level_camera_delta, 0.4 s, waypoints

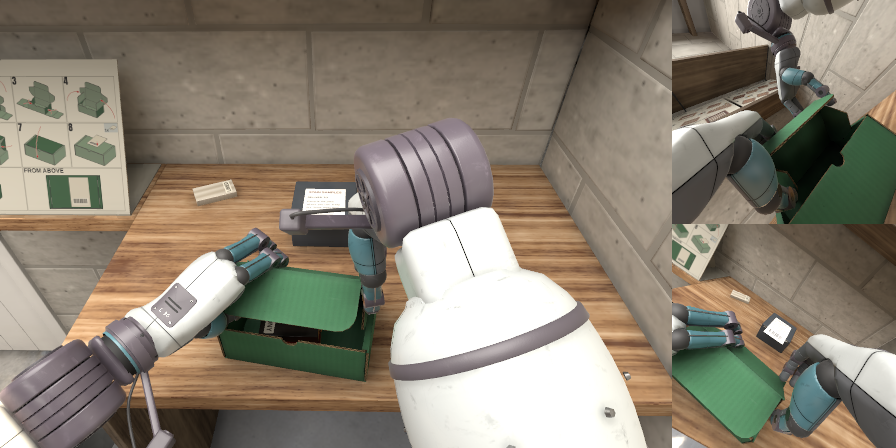R 39 415 376, 0 100 -4, 0 4 100, 49, tips 20 24 153, 30 93 155, 6 94 155. L -109 446 403, 38 58 72, -52 78 -35, 52, tips 19 -22 153, 30 -97 155, 6 -90 154. Base. Camera 1379, -1 65 76, 100 1 0

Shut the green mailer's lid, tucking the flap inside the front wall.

R512505500500500500506t501496501i500504500m500502500 L497501500500500500497t501498500i499502500m500501500 B500500500
